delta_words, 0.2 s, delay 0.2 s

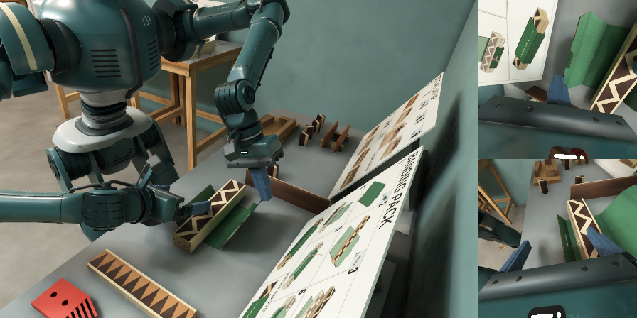R -94 459 538, 51 47 72, 84 -10 -52, 110. L 81 409 504, 36 90 -23, -77 43 47, 0. Base. Camera 500, 3 54 84, 100 -6 0

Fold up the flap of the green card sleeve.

R left 4 down 19 away 1 tipaway 1 tipleft 5 close 1 L right 2 down 2 near 1 tipaway 1 tipleft 1 open 40 B500500500
